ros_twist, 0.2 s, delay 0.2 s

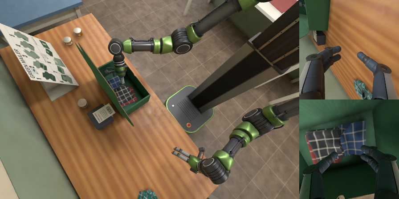R 595 -448 100, 15 -6 -99, -16 -99 4, 56, tips 0 -37 145, 12 36 147, -12 36 146. L 588 126 143, 23 -63 -74, -25 70 -67, 39, tips 0 29 146, 12 -28 146, -12 -28 147. Base. Camera 765 -52 934, -28 -19 -94, -79 60 12

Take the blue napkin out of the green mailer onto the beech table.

right_twist: {linear: {x: 0.017, y: -0.004, z: -0.017}, angular: {x: 0.07, y: 0.05, z: -0.72}}
right_gripper: {position: 0.058}
right_thumb: {thumb_x: 0.000, thumb_y: -0.007, thumb_z: 0.000}
right_index: {index_x: 0.000, index_y: 0.000, index_z: 0.000}
right_middle: {middle_x: 0.000, middle_y: 0.006, middle_z: 0.000}
left_twist: {linear: {x: 0.000, y: 0.000, z: 0.000}, angular: {x: 0.00, y: 0.00, z: 0.00}}
left_gripper: {position: 0.039}
left_thumb: {thumb_x: 0.000, thumb_y: 0.000, thumb_z: 0.000}
left_index: {index_x: 0.000, index_y: 0.000, index_z: 0.000}
left_middle: {middle_x: 0.000, middle_y: 0.000, middle_z: 0.000}
cmd_vel: {linear: {x: 0.000, y: 0.000}, angular: {z: 0.00}}
